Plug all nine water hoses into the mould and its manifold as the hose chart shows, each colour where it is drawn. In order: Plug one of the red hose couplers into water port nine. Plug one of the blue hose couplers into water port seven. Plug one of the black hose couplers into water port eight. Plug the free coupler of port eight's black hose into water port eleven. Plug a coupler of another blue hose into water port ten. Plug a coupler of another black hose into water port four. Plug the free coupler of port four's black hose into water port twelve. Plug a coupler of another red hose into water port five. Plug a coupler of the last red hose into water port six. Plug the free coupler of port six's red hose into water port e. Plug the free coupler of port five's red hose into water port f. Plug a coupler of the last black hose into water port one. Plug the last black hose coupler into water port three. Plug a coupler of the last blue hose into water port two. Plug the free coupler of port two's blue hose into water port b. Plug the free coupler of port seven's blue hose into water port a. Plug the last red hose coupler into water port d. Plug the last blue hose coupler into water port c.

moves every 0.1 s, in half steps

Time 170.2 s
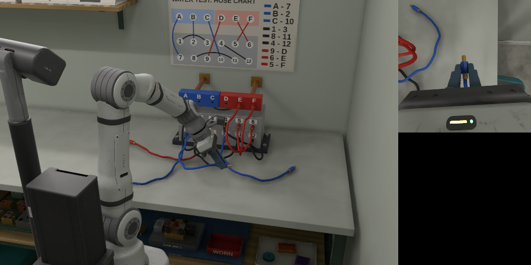C526 R521690584553585496494500400015e446594518

R438462566501446502500
R439462575501446502500
R441462583500444500500
R447462591500444500500
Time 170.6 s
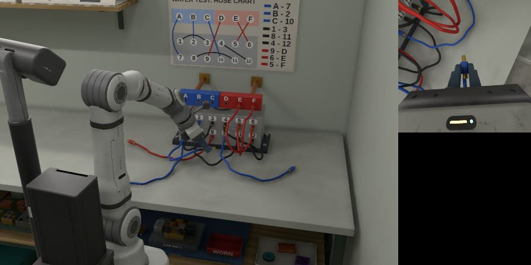C526 R508682600550585518535499406015e442594512

R453462597501446502500
R463464602501446502500
R472466604501444502500
R482468605501446502500
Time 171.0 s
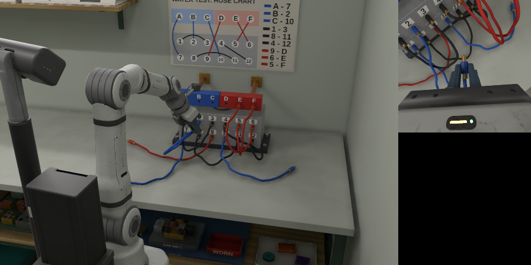C526 R499674622538585536570499428015e444594518

R489468605501448502500
R495472608501448502500
R499476610500448500500
R504482602502456499500
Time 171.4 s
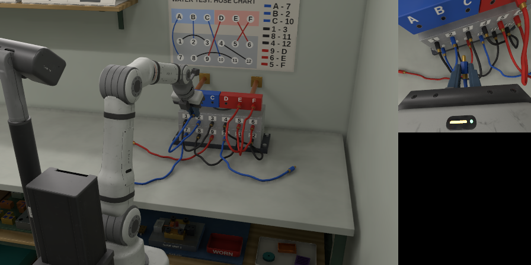C526 R498668645521585548592500460015e450597533

R507492588503466501500
R508500564501478502500
R505506542500490500500
R503506519
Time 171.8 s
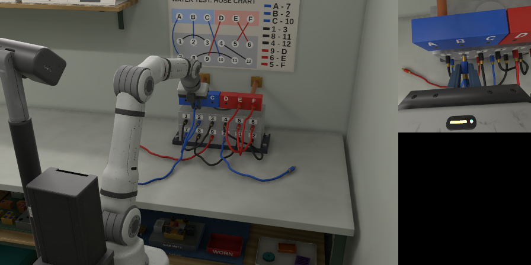C526 R500668660512585551597500477015e456602545

hold
hold
R500498500
hold
R501494509
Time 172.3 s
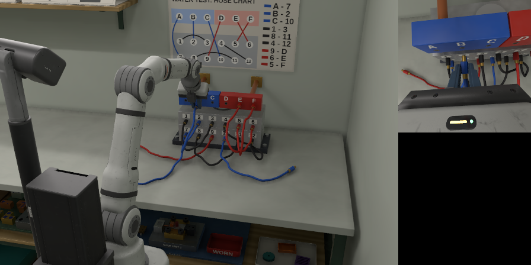C526 R500668661512585551597500477015e456602546

R501492516
R500494519
R503498515
R503498512
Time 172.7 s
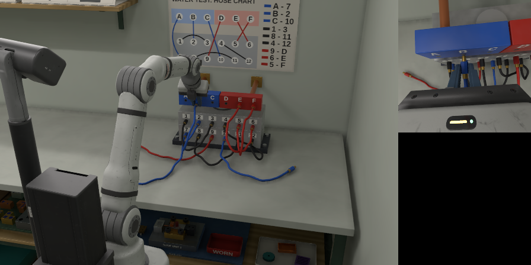C526 R500667664512585551597500477015e457603549

R503500512
R503498512
R503498512
hold
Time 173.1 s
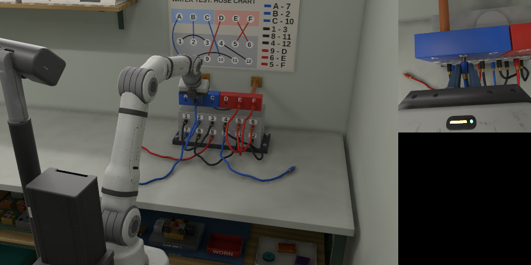C526 R501667666512586550597500477015e458604551

R503500508
hold
hold
R504500514
R505500523
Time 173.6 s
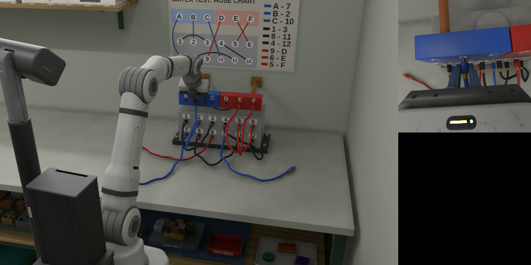C526 R501667666512586550597500477015e458605552

R507500529
R507500533
R507500533
R507500529
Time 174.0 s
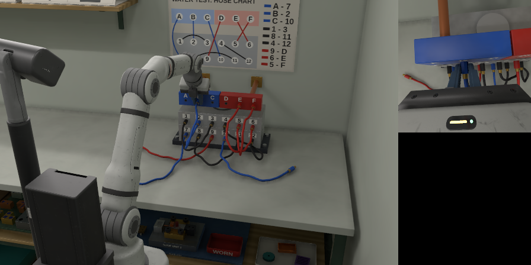C526 R501667668512587549597500477015e459606554

R508500531
R507500529
R505500518
R503500508508500497506
